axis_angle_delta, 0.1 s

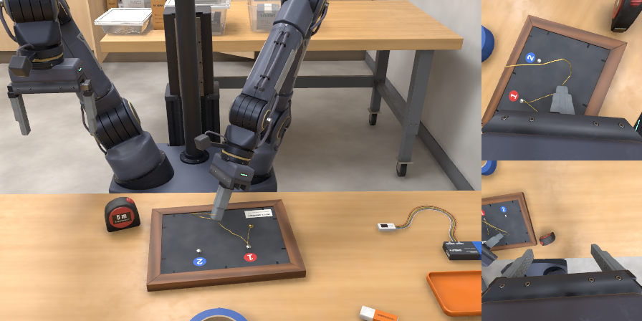R 422 -221 273, 0 0 -100, 0 -100 0, 110. L 405 62 47, 33 -33 -88, -91 -37 -20, 0. Camera 1224 63 651, -86 5 -50, 6 100 -1

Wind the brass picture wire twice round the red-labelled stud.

right rotation: 0.62 -0.78 -0.01 0.1
left position: 4.7 -3.3 0.0; rotation: -1.00 0.07 0.07 0.3
